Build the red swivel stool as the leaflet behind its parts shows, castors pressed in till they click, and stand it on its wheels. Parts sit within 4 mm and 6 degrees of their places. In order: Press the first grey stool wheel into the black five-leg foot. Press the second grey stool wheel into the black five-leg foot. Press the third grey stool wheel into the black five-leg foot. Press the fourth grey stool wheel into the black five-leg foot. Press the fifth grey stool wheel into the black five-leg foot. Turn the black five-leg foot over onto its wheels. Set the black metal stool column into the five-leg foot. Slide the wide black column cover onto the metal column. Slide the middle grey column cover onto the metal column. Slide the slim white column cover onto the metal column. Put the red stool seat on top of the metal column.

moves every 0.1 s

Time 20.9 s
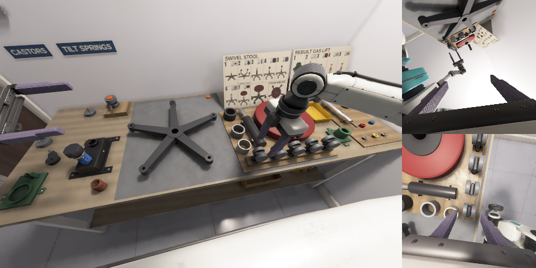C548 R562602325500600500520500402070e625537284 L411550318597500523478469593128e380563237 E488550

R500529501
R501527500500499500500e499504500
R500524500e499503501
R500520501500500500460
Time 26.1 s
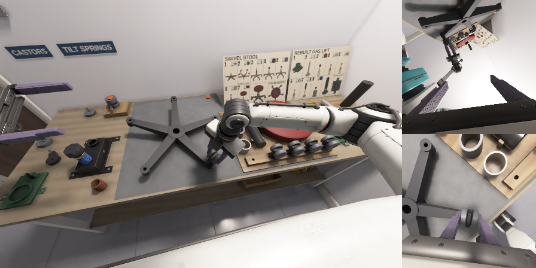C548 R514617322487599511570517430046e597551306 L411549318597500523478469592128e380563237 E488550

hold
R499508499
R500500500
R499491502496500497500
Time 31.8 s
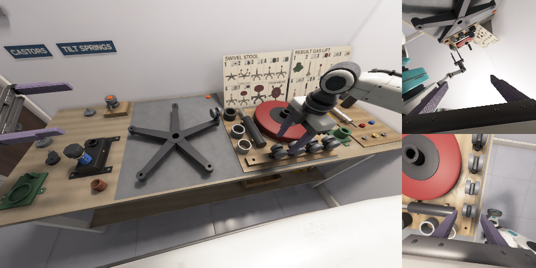C548 R583601329500600500520500402070e632533272 L411550318597500523478469593128e380563237 E488550

R500512500
R500522500
R501526501500499500500
R501526501
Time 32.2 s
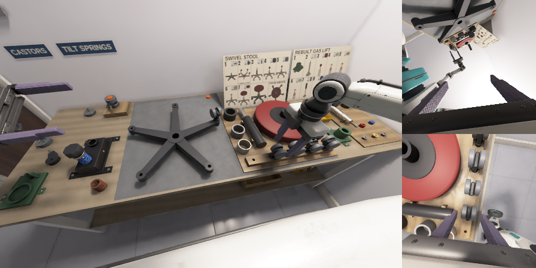C548 R583609329500600500521500402070e632534273 L411550318597500523478469593128e380563237 E488550

R500523500
R500519500500500500460
R500511500500500500460
R500504500500500500460
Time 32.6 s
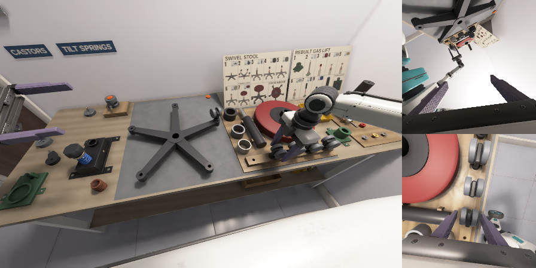C548 R583617329500600500521500402070e632536274 L411550318597500523478469593128e380563237 E488550

R500501500
hold
R500500500500500500460
R500500500500500500490
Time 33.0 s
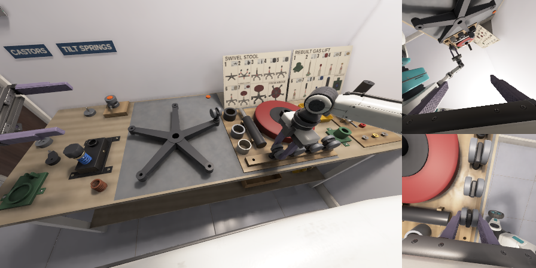C548 R583618329500600500521500402046e632536274 L411550318597500523478469593128e380563237 E488550

R500500500500500500490
R500500500500500500490
hold
hold
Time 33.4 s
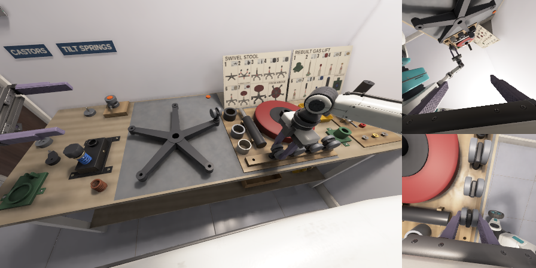C548 R583618329500600500521500402046e632536274 L411550318597500523478469593128e380563237 E488550

R500482500
R498463500
R488453498500497500500
R474456496500493500500e495493513
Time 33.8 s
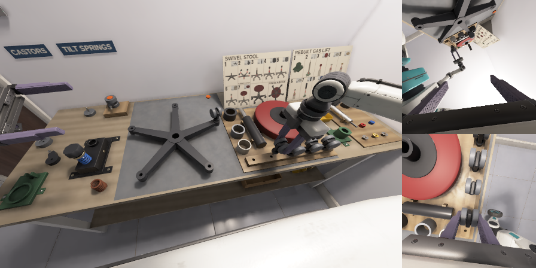C548 R581605329500600500523500403046e632534274 L411549318597500523478469593128e380563237 E488550

R457472494500489499500
R445488492500486499500
R439498491500485500500
R438500492500485501500
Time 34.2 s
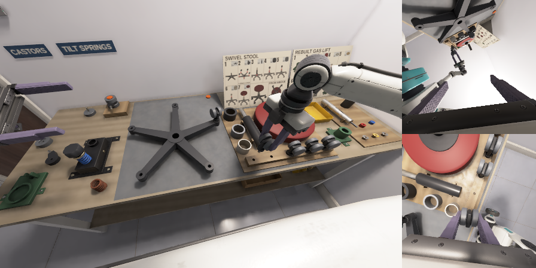C548 R559597325501600501541500409046e623535287 L411549318597500523478469593128e380563237 E488550

R439500491500485501500
R439500491500485501500e460504538
R440500491500485501500 L500500500
R443500492500486501500
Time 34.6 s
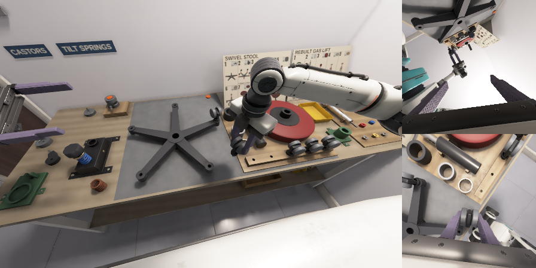C548 R532597320500600501561500421046e605538304 L411549318597500523478469593128e380563237 E488550

R452500493500488500500
R464500495500491500500
R480500497500495501500
hold
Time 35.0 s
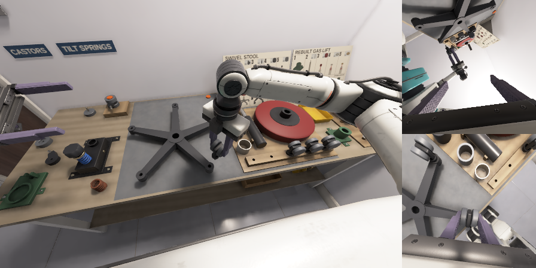C548 R516597318501600501571500430046e590539311 L411549318597500523478469593128e380563237 E488550

hold
hold
R495504496
R491509492499500500500
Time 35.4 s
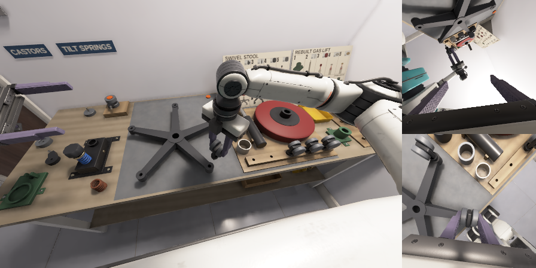C548 R515598317500600500571500430046e590540311 L411549318597500523478469593128e380563237 E488550

R489511490
R490510491
R494512494500500501500
R499514498
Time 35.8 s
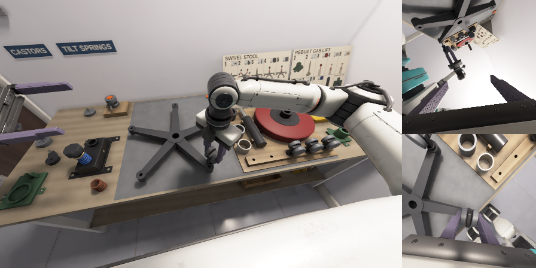C548 R512603313500600500571500430046e587543312 L411549318597500523478469593128e380563237 E488550

R501515500
R500515500
R502514499502500502500
R503512497505500504500
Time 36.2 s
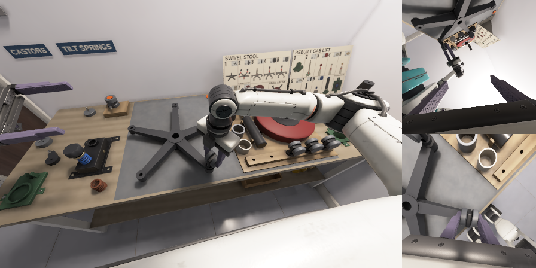C548 R512609313498600501571502430046e588546311 L411549318597500523478469593128e380563237 E488550

R504512496506500505500
R503513496505500505500e516503492
R503513496505500505500
R503513497505500505500
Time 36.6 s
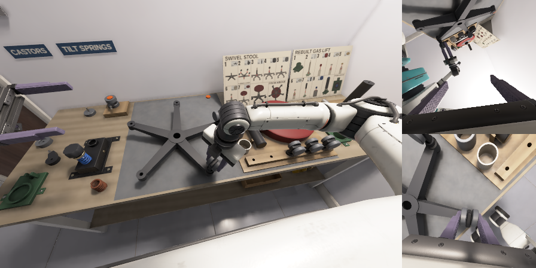C548 R514615312490599509571513431046e595548307 L411549318597500523478469593128e380563237 E488550

R501513498
R499511500
R497513500
R497515500
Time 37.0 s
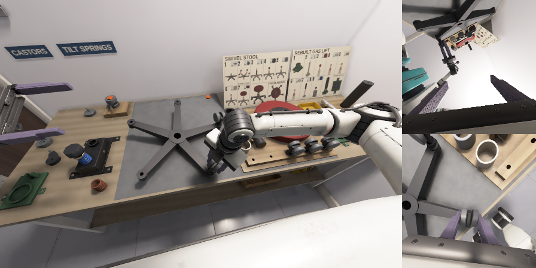C548 R514617312488599512570517431046e597550306 L411549318597500523478469592128e380563237 E488550

R497515500
R497515500499500501500
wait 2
R499508500
R500500500498500500500
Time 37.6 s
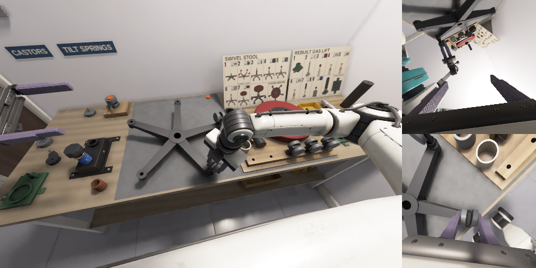C548 R514617312488599512570517431046e597550306 L411550318597500523478469592128e380563237 E488550

R499492502496500497500
R497484504493500494500
R495481506492501492500
R497482507493500492500
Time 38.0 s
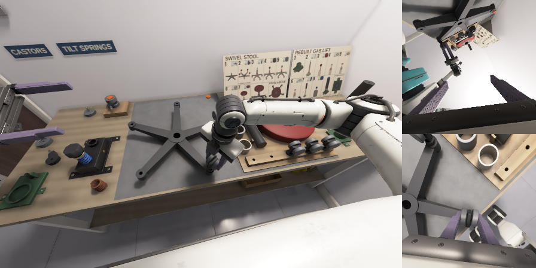C548 R513612312494600505571508430046e591547310 L411549318597500523478469593128e380563237 E488550

R507489510496495495500
R519497515499490499500
R528499524500485500500
R529499532500481500500
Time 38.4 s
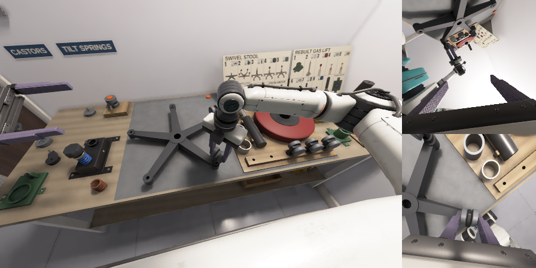C548 R519608319499600499582500443046e593544309 L411549318597500523478469593128e380563237 E488550

R524499539501479500500
R519499543501477499500e506490499
R513499547501476499500
R508499548501476500500
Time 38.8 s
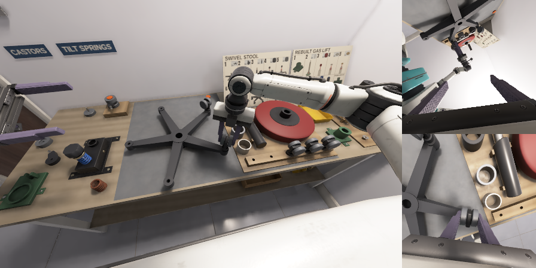C548 R527608335500600498595500469046e596541308 L411549318597500523478469593128e380563237 E488550

R501500548501475500500
R496499548502475500500
R490499548502476500500
R486499547502476500500
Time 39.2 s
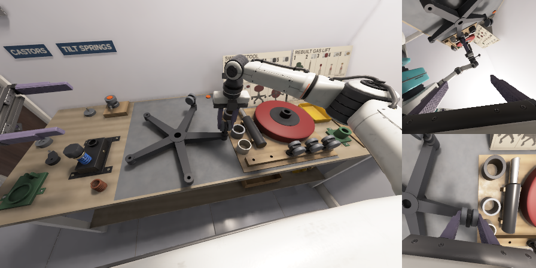C548 R527609359500600498599500510046e585540313 L411549318597500523478469593128e380563237 E488550

R482499544501476500500
R480499540501478500500
R480499532502482500500
R483499524502486501524
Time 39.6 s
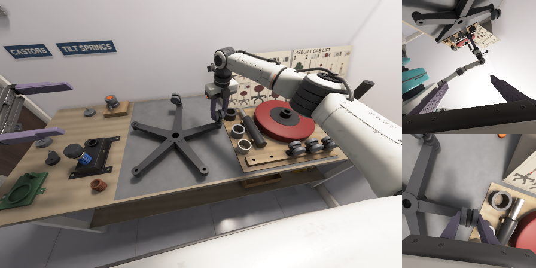C548 R519608376501600498591500541046e564538317 L411550318597500523478469593128e380563237 E488550

R489500513501491501500
hold
R496499500
R498500500501500500500
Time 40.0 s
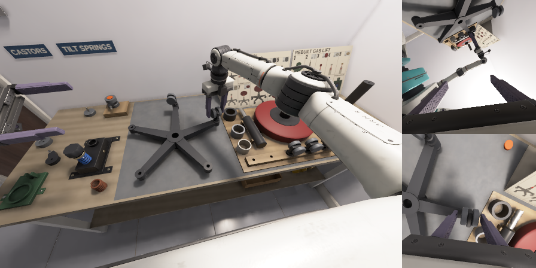C548 R517608379500600499588500548070e557538317 L411549318597500523478469593128e380563237 E488550

hold
hold
hold
hold
R500483500
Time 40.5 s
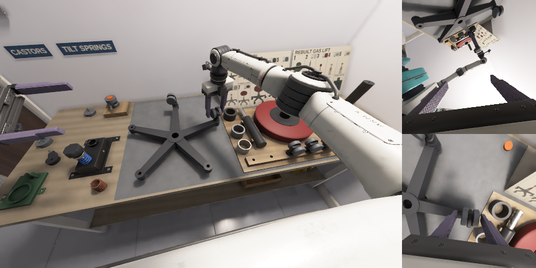C548 R516608379500600500588500548070e557538317 L411549318597500523478469593128e380563237 E488550

R501467499500501500500
R508461495500505500500e518478501
R518466490499510500500e530481499
R531480484499518500500e544495496
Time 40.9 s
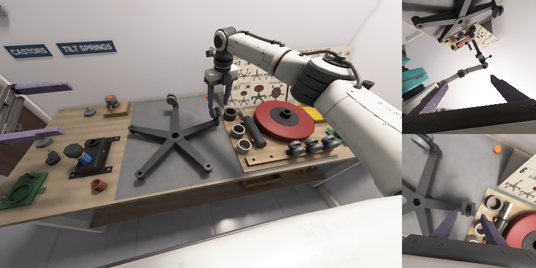C548 R519595378500600500590500543070e565530317 L411550318597500523478469593128e380563237 E488550

R538496478500525500500e553504493
R543505476500527500500e555506488
R543506476499527500500e551505483
R543505476499527501500
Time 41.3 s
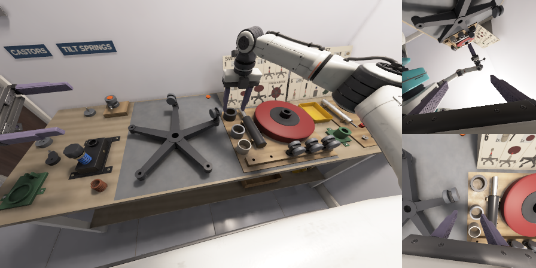C548 R538594368500600500600500503070e589533312 L411550318597500523478469592128e380563237 E488550

R544506475499527500500
R544507475499527500500
R543506476499527500500
R543505476499527500500
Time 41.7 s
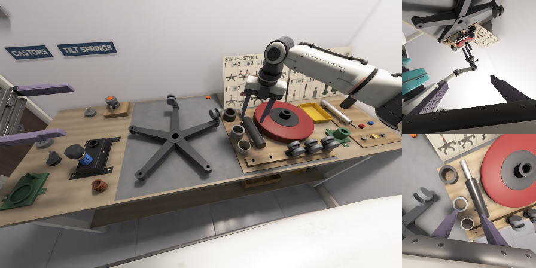C548 R558597358500600500593500463070e608535302 L411551318597500523478469593128e380564237 E488550

R543505476499527500500
R543506476499527500500
R543505476500527500500
R543505476500527500500
